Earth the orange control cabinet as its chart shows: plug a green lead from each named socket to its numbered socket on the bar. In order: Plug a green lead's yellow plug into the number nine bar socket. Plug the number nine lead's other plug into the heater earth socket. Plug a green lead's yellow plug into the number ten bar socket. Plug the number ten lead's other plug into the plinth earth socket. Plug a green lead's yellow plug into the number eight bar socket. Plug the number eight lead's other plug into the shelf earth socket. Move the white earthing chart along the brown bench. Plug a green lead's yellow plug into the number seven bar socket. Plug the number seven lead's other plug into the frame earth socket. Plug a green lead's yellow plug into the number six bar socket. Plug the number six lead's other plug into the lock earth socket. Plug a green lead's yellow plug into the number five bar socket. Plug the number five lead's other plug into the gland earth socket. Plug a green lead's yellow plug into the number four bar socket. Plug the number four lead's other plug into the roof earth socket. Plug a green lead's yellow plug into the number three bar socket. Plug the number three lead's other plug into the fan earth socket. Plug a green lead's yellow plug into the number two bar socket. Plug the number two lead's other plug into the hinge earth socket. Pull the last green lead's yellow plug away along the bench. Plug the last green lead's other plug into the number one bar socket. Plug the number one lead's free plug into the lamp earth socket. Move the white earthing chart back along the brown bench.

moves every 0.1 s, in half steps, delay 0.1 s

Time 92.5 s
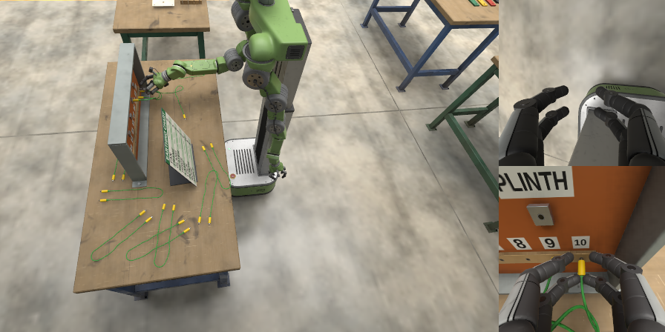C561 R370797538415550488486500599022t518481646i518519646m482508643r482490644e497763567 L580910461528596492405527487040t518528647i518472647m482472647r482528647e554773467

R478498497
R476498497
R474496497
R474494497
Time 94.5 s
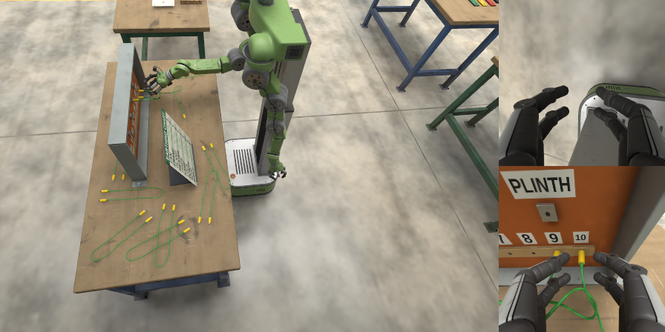C561 R378795540414550488486500599034t518475646i518525646m482526647r482474646e507762570 L580910461528596492405527487040t518528647i518472647m482472647r482528647e554773467

R526492503m500499500
R512496502
hold
hold
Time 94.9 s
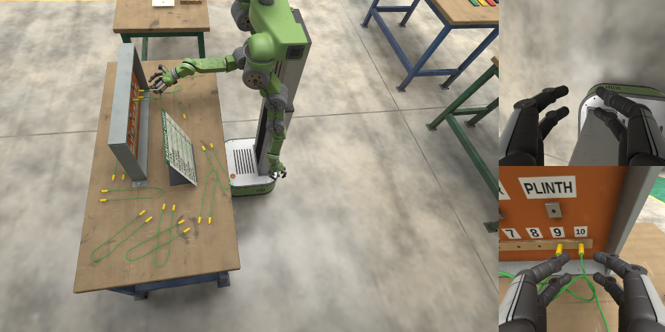C561 R383793540414550488487500599034t518475646i518525646m482525647r482475647e510762571 L580910461528596492405527487040t518528647i518472647m482472647r482528647e554773467

B499500500
B491500500
B480500500
B473499500
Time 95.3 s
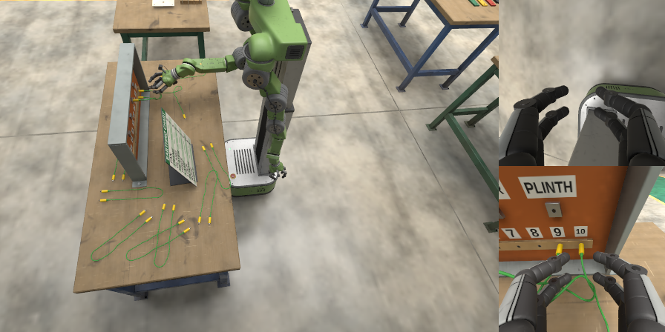C561 R385794540415551488487500599034t518475646i518525646m482525647r482475647e514762572 L583909461529595492405528487040t518528647i518472647m482472647r482528647e558773468

B477499500
R508496503
hold
hold
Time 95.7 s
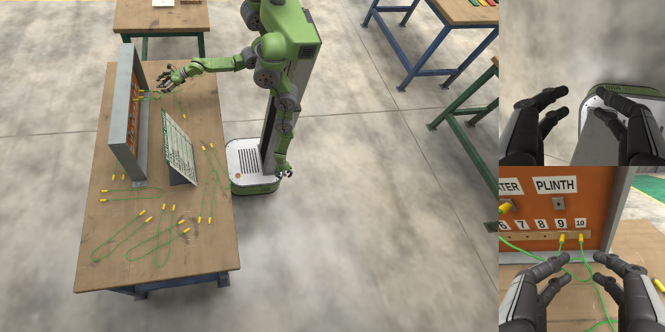C561 R396792542414549488487500599034t518475646i518525646m482525647r482475647e520762573 L592910463527596492404526487040t518528647i518472647m482472647r482528647e564773469

hold
hold
hold
hold
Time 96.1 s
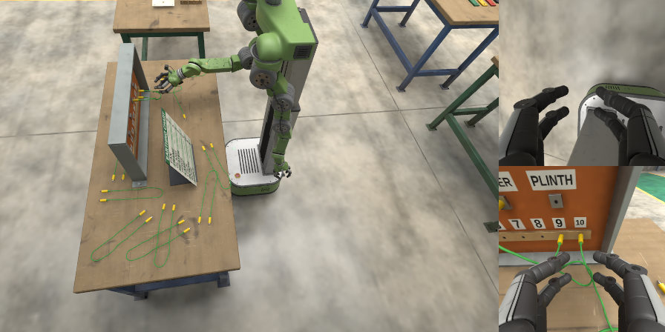C561 R391794542414550488487500599034t518475646i518525646m482525647r482475647e519762573 L589910462529595492405528487040t518528647i518472647m482472647r482528647e563773469

hold
hold
hold
R499516496496498512500
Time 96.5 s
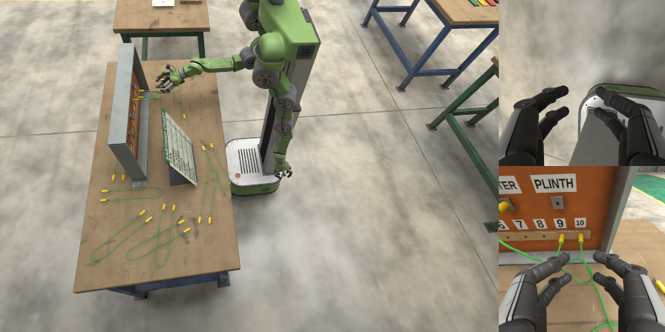C561 R393793542414550488487500599034t518475646i518525646m482525647r482475647e520762573 L590910462528596492405527487040t518528647i518472647m482472647r482528647e564773469

R506526489493494523500
R513526476490486533500
R515514462485480538500
R519502450481476538500e512498504
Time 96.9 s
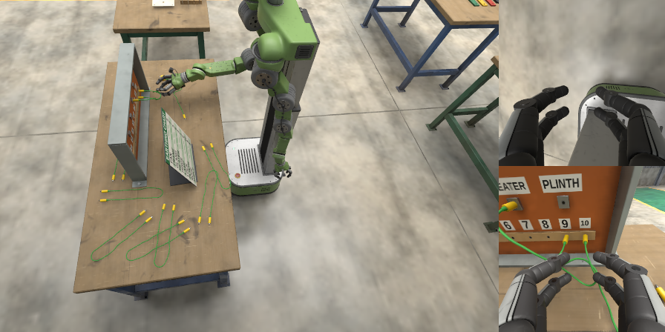C561 R394797538408533480480503598034t518475646i518525646m482525647r482475647e525767574 L590910462528596492405527487040t518528647i518472647m482472647r482528647e563773469

R522490442481472538500e496466499 Le502500500
R531478431479466538500e490474497
R543470415477458537500e490504497 L500500500
R552462408477450535500
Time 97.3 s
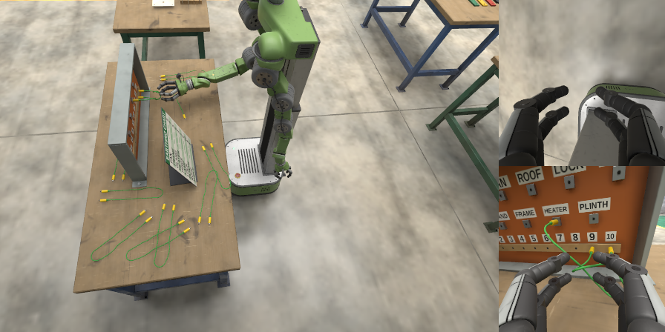C561 R399793524409504458458508590034t518475646i518525646m482525647r482475647e524764574 L590910462528596492405527487040t518528647i518472647m482472647r482528647e564773469

R556458408479446534500
R560460411484444530500
R562460413488442527500
R565464420493440525500
